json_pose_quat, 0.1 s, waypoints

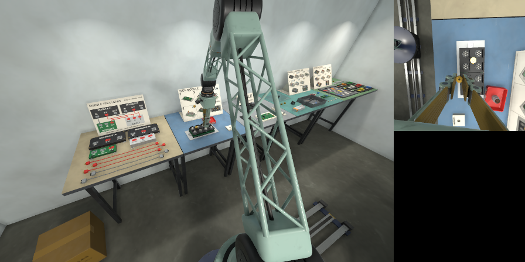R 839 -257 967, -2 1 -100, 99 -16 -2, 18. Camera 59 174 1594, 72 -32 -62, -41 -91 0
{"arm": {"position": [0.839, -0.257, 0.967], "rotation": [0.008, -0.760, -0.650, 0.004], "gripper": 0.018}}

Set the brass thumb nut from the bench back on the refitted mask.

{"arm": {"position": [0.878, -0.291, 0.962], "rotation": [0.000, -0.699, -0.715, 0.000], "gripper": 0.000}}
